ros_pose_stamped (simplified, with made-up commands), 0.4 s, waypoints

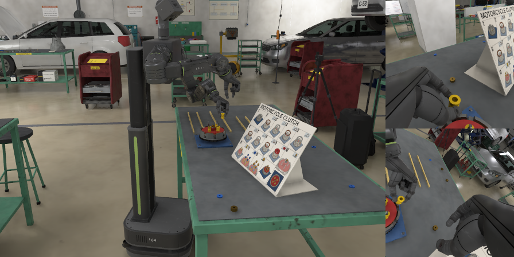R 453 -300 1138, 0 0 -100, 64 77 0, 15, tips 13 20 104, 13 58 105, 5 36 62, -8 34 55, -18 33 50. L 410 -167 1003, 3 -58 -81, -100 -6 0, 5, tips 13 -27 104, 13 -52 105, 6 -38 53, -8 -35 47, -18 -35 43. Base. Camera 525 -1947 1504, -15 94 -31, 99 15 0
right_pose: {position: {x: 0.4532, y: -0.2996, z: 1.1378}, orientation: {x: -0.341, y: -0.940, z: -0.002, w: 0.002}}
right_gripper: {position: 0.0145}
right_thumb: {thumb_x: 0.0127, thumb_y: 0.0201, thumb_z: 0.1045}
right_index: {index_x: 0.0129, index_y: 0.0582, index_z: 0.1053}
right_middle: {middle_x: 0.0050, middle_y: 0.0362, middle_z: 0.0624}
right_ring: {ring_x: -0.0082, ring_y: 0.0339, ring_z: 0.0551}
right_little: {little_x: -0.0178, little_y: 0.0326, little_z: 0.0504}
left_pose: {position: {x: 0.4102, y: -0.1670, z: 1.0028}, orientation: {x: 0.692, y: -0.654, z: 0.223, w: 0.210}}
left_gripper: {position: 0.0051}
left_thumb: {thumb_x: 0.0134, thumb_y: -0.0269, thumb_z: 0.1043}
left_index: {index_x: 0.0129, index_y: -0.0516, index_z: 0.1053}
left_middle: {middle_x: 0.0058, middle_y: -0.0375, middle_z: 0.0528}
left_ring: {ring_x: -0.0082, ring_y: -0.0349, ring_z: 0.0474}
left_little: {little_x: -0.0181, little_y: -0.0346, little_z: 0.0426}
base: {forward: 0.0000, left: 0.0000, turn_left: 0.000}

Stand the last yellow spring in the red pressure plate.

right_pose: {position: {x: 0.4532, y: -0.2998, z: 1.1378}, orientation: {x: -0.343, y: -0.939, z: -0.002, w: 0.004}}
right_gripper: {position: 0.0147}
right_thumb: {thumb_x: 0.0132, thumb_y: 0.0204, thumb_z: 0.1044}
right_index: {index_x: 0.0128, index_y: 0.0581, index_z: 0.1052}
right_ring: {ring_x: -0.0082, ring_y: 0.0335, ring_z: 0.0553}
right_little: {little_x: -0.0176, little_y: 0.0327, little_z: 0.0505}
left_pose: {position: {x: 0.3331, y: -0.1536, z: 0.9922}, orientation: {x: 0.707, y: -0.592, z: 0.297, w: 0.247}}
left_gripper: {position: 0.0000}
left_thumb: {thumb_x: 0.0148, thumb_y: -0.0382, thumb_z: 0.1012}
left_index: {index_x: 0.0150, index_y: -0.0409, index_z: 0.1015}
left_ring: {ring_x: -0.0083, ring_y: -0.0347, ring_z: 0.0476}
left_little: {little_x: -0.0175, little_y: -0.0337, little_z: 0.0433}
base: {forward: -0.0001, left: 0.0003, turn_left: 0.000}
